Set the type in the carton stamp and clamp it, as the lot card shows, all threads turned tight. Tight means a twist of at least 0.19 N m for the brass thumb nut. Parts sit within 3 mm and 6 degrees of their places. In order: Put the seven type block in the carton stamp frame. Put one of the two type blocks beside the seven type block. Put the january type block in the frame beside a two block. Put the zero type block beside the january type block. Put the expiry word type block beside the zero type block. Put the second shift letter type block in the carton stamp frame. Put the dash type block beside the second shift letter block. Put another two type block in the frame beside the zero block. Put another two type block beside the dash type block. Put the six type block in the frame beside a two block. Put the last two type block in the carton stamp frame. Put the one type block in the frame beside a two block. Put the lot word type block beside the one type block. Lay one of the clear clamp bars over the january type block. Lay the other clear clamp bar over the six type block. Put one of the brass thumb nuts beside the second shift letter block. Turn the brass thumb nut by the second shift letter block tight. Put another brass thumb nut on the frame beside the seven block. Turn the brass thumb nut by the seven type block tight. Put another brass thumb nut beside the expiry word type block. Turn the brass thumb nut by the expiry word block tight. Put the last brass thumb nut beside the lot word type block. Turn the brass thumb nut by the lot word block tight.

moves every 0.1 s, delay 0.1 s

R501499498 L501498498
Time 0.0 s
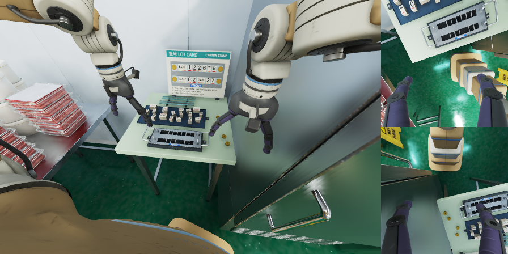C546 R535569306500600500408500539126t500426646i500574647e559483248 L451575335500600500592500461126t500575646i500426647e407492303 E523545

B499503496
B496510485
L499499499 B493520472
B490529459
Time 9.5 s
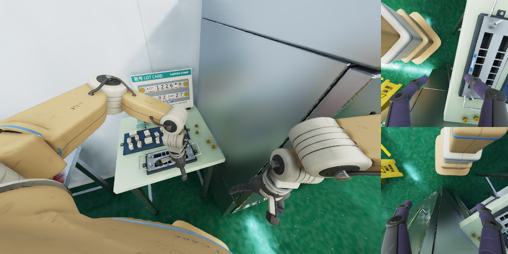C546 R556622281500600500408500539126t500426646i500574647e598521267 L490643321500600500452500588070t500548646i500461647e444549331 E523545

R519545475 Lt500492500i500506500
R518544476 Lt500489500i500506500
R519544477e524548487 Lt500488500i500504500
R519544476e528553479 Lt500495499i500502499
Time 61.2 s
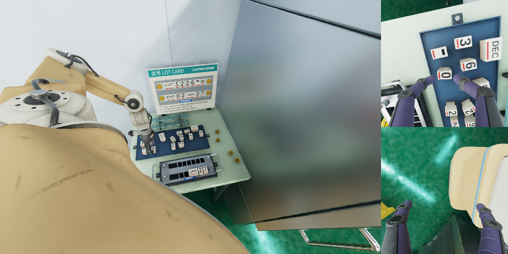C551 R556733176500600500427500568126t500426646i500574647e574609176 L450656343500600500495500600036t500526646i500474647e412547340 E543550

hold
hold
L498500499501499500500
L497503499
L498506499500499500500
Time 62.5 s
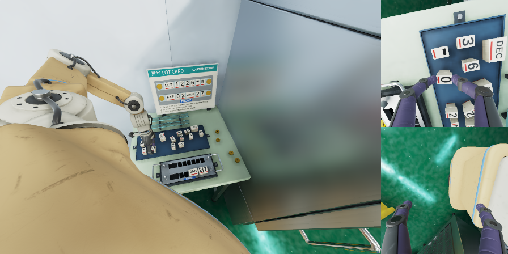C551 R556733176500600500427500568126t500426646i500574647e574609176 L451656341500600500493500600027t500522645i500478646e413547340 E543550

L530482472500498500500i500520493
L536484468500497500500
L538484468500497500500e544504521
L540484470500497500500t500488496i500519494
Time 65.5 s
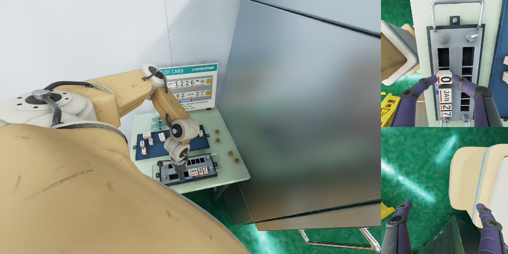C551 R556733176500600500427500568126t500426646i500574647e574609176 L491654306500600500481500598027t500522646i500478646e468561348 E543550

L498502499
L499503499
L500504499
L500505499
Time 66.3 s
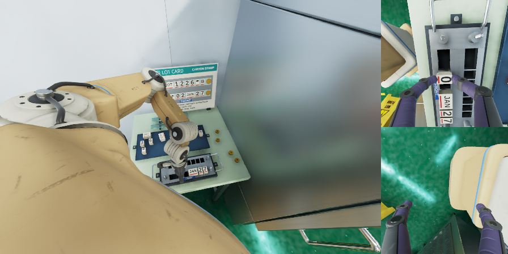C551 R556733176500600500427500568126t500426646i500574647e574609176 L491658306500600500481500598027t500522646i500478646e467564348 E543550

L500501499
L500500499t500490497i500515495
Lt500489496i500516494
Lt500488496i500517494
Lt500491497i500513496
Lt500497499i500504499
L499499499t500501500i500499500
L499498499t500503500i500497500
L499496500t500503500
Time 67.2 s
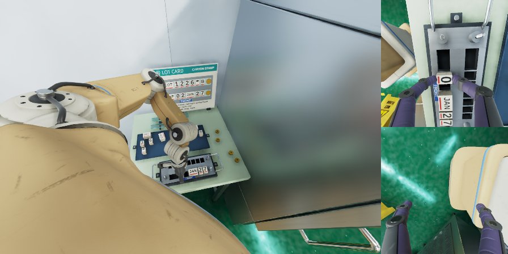C551 R556733176500600500427500568126t500426646i500574647e574609176 L490659306500600500481500598031t500524646i500477646e466564347 E543550

L497487503500497500500
L494479509500491500500
L486484524500478501500i500499500
L478494538500467501500
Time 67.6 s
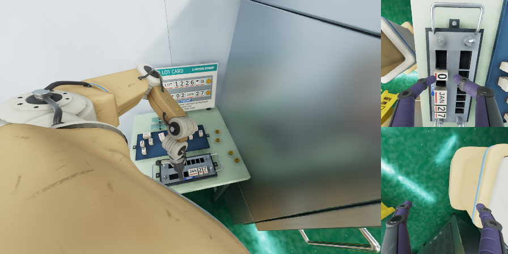C551 R555733176500600500427500568126t500426646i500574647e574609176 L487653312499600500465500593034t500526646i500475646e460559350 E543550

L474500545500461500500
L473501546501459499500e446484499
L472500547501458500500
L473500547500458500500
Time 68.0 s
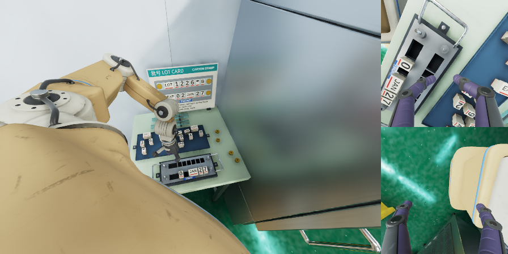C551 R556733176500600500427500568126t500426646i500574647e574609176 L478653329500600500421500562034t500526646i500475646e441554351 E543550

L474500547500459500500
L473500547501459500500
L473501546501459500500
L475501543501462500500
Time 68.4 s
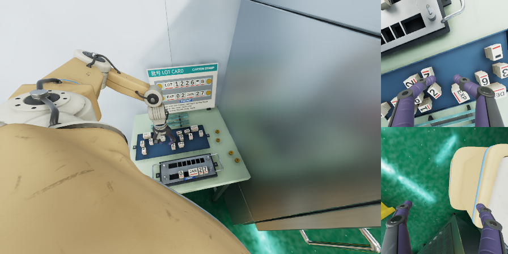C551 R556733176500600500427500568126t500426646i500574647e574609176 L466654350500600499400500503034t500526646i500475646e426550347 E543550

L480501534501470500500
L486501524501479500500
L493501512501489500500
hold
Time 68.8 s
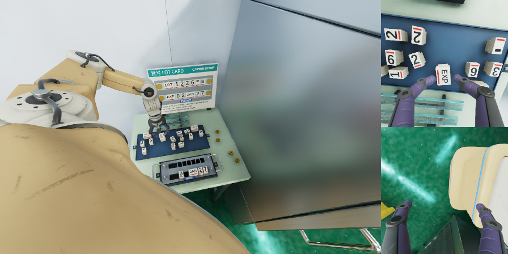C551 R556733176500600500427500568126t500426646i500574647e574609175 L458655364500600499407500463034t500526646i500475646e422549345 E543550

hold
hold
hold
hold
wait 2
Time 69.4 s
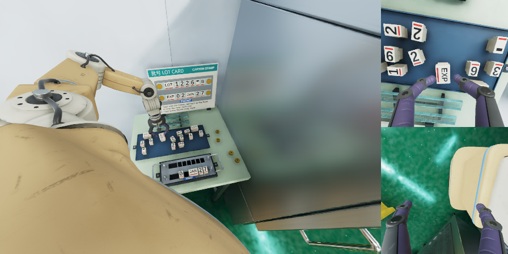C551 R556733176500600500427500568126t500426646i500574647e574609176 L458656364500600500407500463034t500526646i500475646e422549345 E543550

L501498498
hold
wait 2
L502501498
L503504497
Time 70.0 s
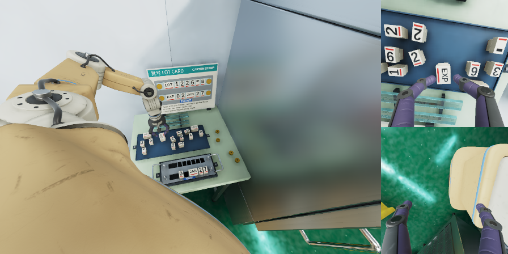C551 R556733176500600500427500568126t500426646i500574647e574609176 L458656364500600500407500463034t500526646i500475646e422549345 E543550

L502507497
L501508498t500496500i500504500
L500505499
L500502499t500499500i500501500
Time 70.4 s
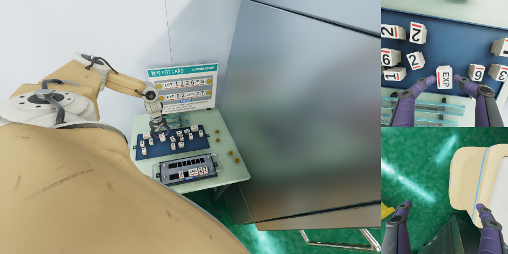C551 R556733176500600500427500568126t500426646i500574647e574609176 L459659364500600500407500463030t500523646i500477646e424551346 E543550

Lt500497499i500505499
L500496498500501500500t500492497i500513496
L501485495500505500500t500487496i500519494e496490500
L504474491501510500500
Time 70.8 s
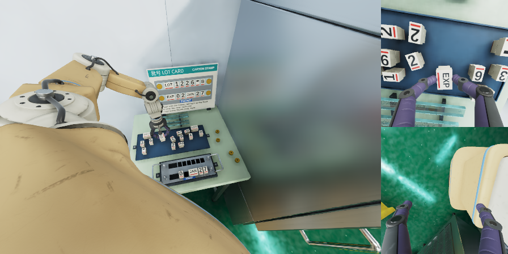C551 R556733176500600500427500568126t500426646i500574647e574609175 L459657363500600500406500466027t500522645i500479646e423550346 E543550

L507473481500518500500t500487496i500518494
L510480471500525500500
L514487462500531501500
L517492454499536501500
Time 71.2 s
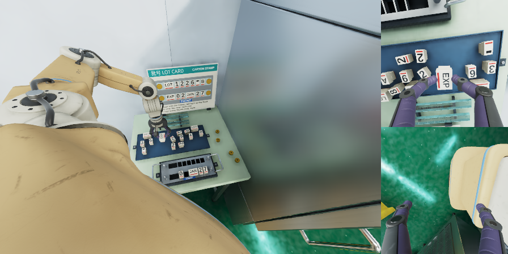C551 R556733176500600500427500568126t500426646i500574647e574609176 L463649354500600501400500494027t500522645i500479646e421547345 E543550

L519495449499539500500
L519495449500538500500
L519495449500538500500e532506511
L520495450499539500500
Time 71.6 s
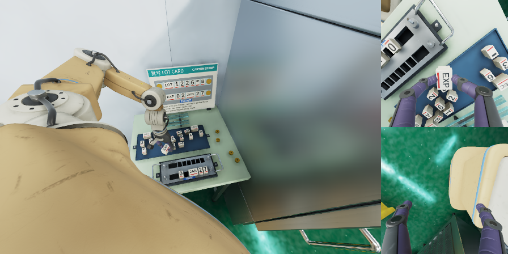C551 R556733176500600500427500568126t500426646i500574647e574609176 L472647330500600501418500557027t500522645i500479646e431549349 E543550

L525495458499538501500
L529497463499537501500
L524502466500533500500
L514509466500527500500
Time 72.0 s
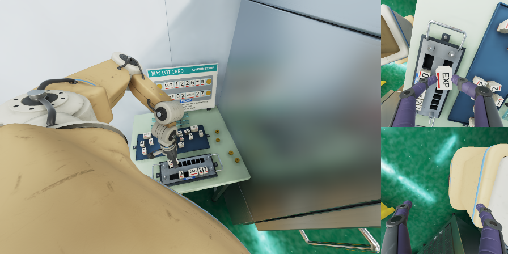C551 R556733176500600500427500568126t500426646i500574647e573609176 L482646315500600500455500589027t500522645i500479646e448553352 E543550

L501515470499520500500
L491517478499512500500
L491512488500506500500
L497504496
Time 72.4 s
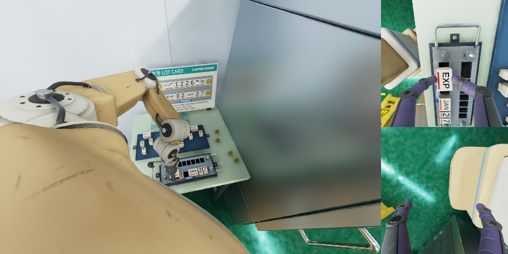C551 R556733176500600500427500568126t500426646i500574647e574609176 L482654304499600500480500598026t500522645i500479646e461564349 E543550

hold
hold
L499499500500500499500
hold
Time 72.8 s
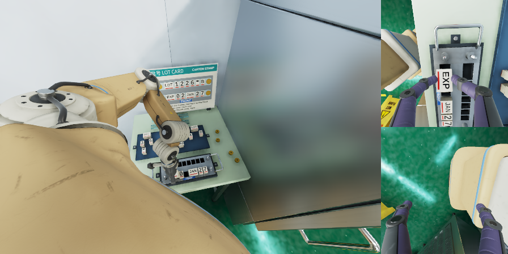C551 R556733176500600500427500568126t500426646i500574647e573609176 L482654304500600500480500598025t500521645i500479646e461564348 E543550

L499499499500500500500
L500499499
Lt500491497i500515495
Li500514495
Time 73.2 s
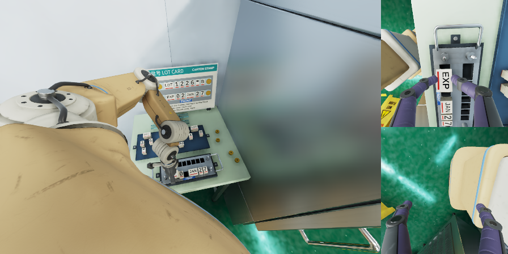C551 R556733176500600500427500568126t500426646i500574647e573609176 L482654304500600500481500598025t500521645i500480646e460564349 E543550

hold
L500499499500500501500t500491497i500514495
L500497499500500505500t500490497i500515495e519495499
L501495499499500510500t500489497i500517494e533489497
L502495500499499513500t500488496i500518493e538485496
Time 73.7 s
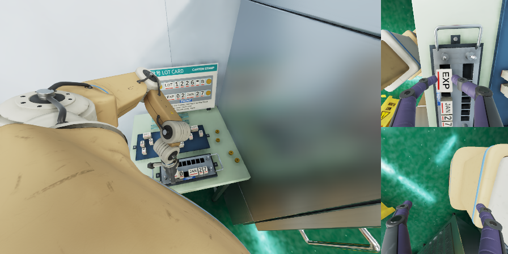C551 R556733176500600500427500568126t500426646i500574647e574609176 L482653304497600500481500598026t500522646i500479646e464563348 E543550

L501495500500499514500e537486494
L500494501500500514500i500517494e535485492
L501494501499500513500e527488493
L500496500499499508500
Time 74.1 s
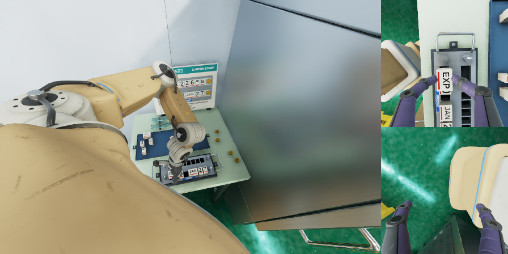C551 R556733176500600500427500568126t500426646i500574647e573609176 L482652304477597499480497598027t500522646i500479646e479557346 E543550

hold
L499500500
hold
hold
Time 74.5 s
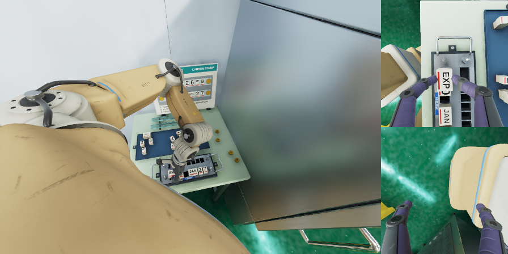C551 R556733176500600500427500568126t500426646i500574647e574609176 L482651304470595498480496598027t500522646i500479646e482556345 E543550

hold
hold
hold
L498499500
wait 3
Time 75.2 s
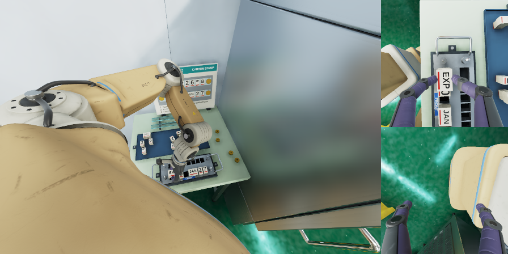C551 R556733176500600500427500568126t500426646i500574647e574609176 L481651305470595498480496598027t500522646i500479646e482556345 E543550

L499498499501501495500
L498496499502502491500
L498497499
hold
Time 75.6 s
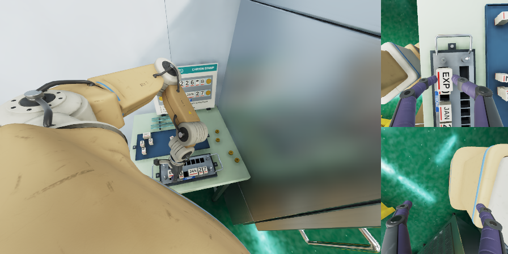C551 R556733176500600500427500568126t500426646i500574647e574609176 L481650305478598500481496598027t500522646i500479646e480555346 E543550

hold
L500500499
hold
hold
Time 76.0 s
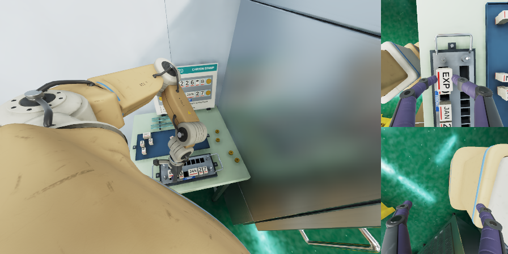C551 R556733176500600500427500568126t500426646i500574647e574609176 L481651305478598500481496598027t500522646i500479646e480556346 E543550

hold
L499499499500500499500
L500499499
L500501499
L500503499
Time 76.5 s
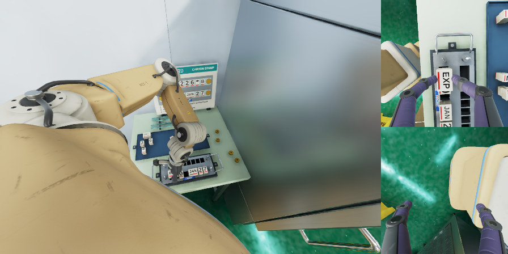C551 R556733176500600500427500568126t500426646i500574647e574609176 L482651304479598500481496598027t500522646i500479646e479556346 E543550

L499504499
L499505499
L499505499
L499504500
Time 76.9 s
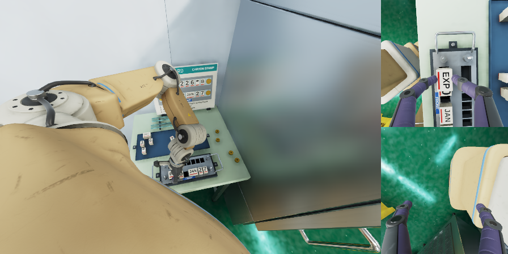C551 R556733176500600500427500568126t500426646i500574647e574609176 L482653304478598500481496598027t500522646i500479646e479557346 E543550

L499504500
L499504499
L500504499
L500504499
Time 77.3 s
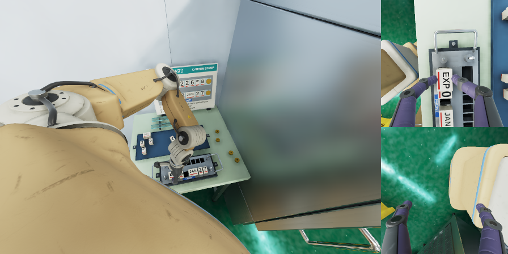C551 R556733176500600500427500568126t500426646i500574647e574609176 L482656304478598500481496598027t500522646i500479646e479559345 E543550

L499504499
L499505500
L499505500
L499504500
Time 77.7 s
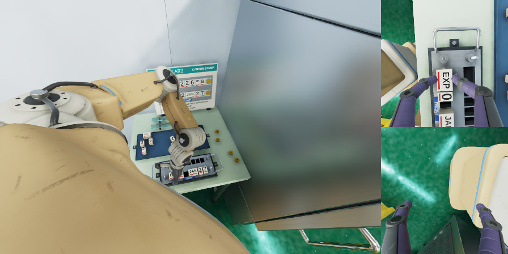C551 R556733176500600500427500568126t500426646i500574647e574609176 L482658304478598500481496598027t500522646i500479646e479561345 E543550

L500503499
hold
L499499500
L499499500
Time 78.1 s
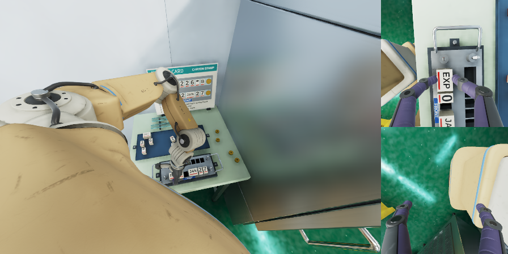C551 R556733176500600500427500568126t500426646i500574647e574609176 L482659305478598500481496598027t500522646i500479646e478562345 E543550

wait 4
Li500516495
L500499499t500494498i500508498
Lt500501500i500500501
L499498499t500502500i500498500
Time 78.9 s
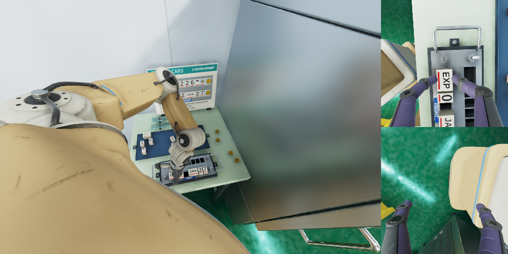C551 R556733176500600500427500568126t500426646i500574647e574609176 L482659304479598500481496598027t500523646i500479646e478562345 E543550

L499496500t500502500i500497500
L501490504
L505485509501500499500t500501500
L512489523501500498500
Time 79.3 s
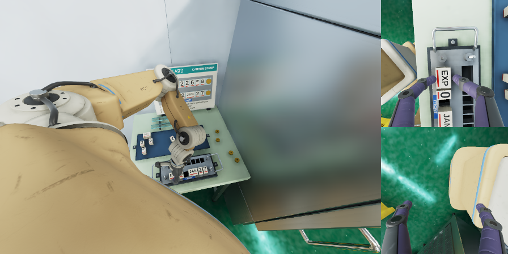C551 R556733176500600500427500568126t500426646i500574647e574609176 L483655306479598500481496598033t500525646i500476646e478559346 E543550

L519495536500500497500
L524498544500500496500i500499500
L525498546500500495500
L525498546500500495500t500501500
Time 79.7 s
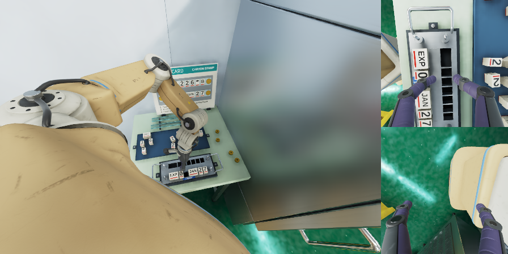C551 R556733176500600500427500568126t500426646i500574647e574609176 L492654322484599500481497598034t500526646i500475646e472554349 E543550

L525498546501500495500e496489503
L524499545501500495500e502491501
L525498546501500495500
L525498546501500495500
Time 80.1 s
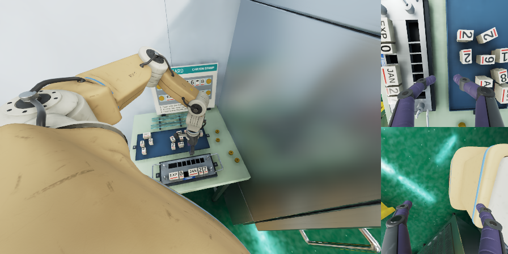C551 R556733176500600500427500568126t500426646i500574647e574609176 L503655342490600500481498598035t500526646i500475646e470549350 E543550

L525499547501500495500
L525499545501500495500
L523498542501500495500
L518499532501500496500
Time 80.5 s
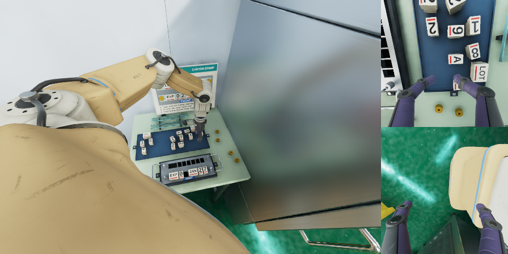C551 R555733176500600500427500568126t500426646i500574647e573609175 L514654363497600500481500598035t500526646i500475646e475550349 E543550

L512502521
L506502511
hold
hold
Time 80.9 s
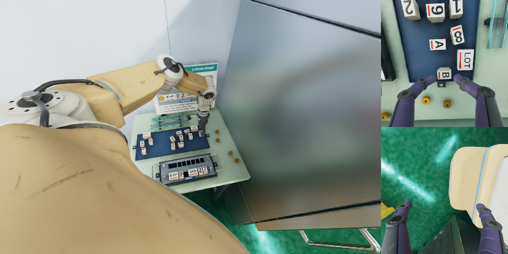C551 R555733176500600500427500568126t500426646i500574647e573609175 L519655371500600500481500598035t500526646i500475646e482553346 E543550

L499499498
hold
hold
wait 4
L498501498
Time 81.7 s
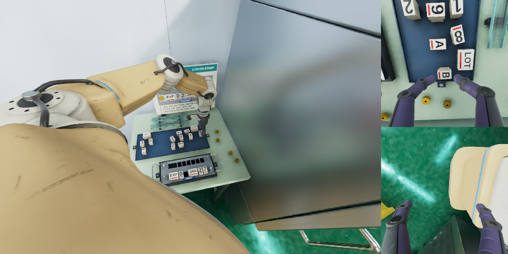C551 R555733176500600500427500568126t500426646i500574647e573609175 L519655371500600501481499598035t500526646i500475646e482553346 E543550

L497504498
L497507499
L499508500t500495500i500504500
L500505499
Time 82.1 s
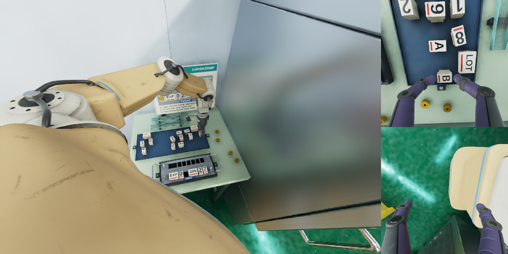C551 R555733176500600500427500568126t500426646i500574647e573609175 L518658371500600500481499598035t500526646i500475646e482554345 E543550

L499502499t500499500i500501500
Lt500496498i500507498
L499498498t500491497i500514496
L499491493t500487495i500519493
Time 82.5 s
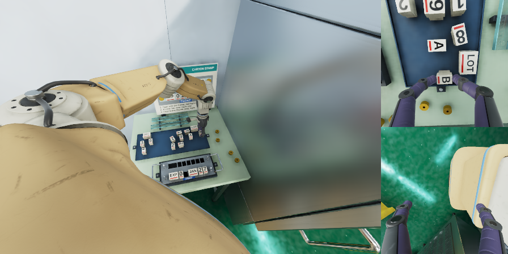C551 R555733176500600500427500568126t500426646i500574647e573609175 L518660371500600501481499598028t500523645i500478646e483556345 E543550

L499484486t500488496
L499484471t500487496i500518494
L498487458e488488508
L499490452e491489504
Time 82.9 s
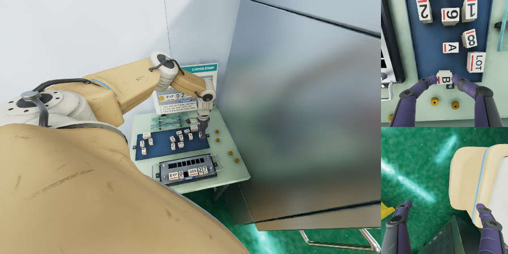C551 R555732176500600500427500568126t500426646i500574647e574609175 L518654359500600501481499598027t500522645i500479646e477550348 E543550

L499490451499500500500t500488496
L499489449
L499491450
L499494453
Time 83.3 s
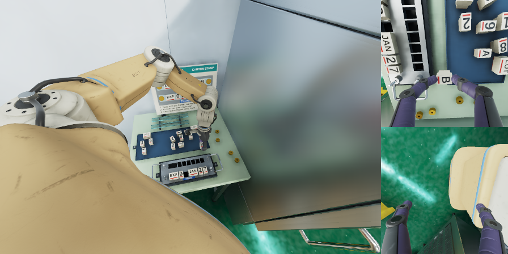C551 R555733176500600500427500568126t500426646i500574647e573609176 L518651341500600501481499598027t500522645i500479646e475548349 E543550

L499499461
L499507473
L499513486
L499510495
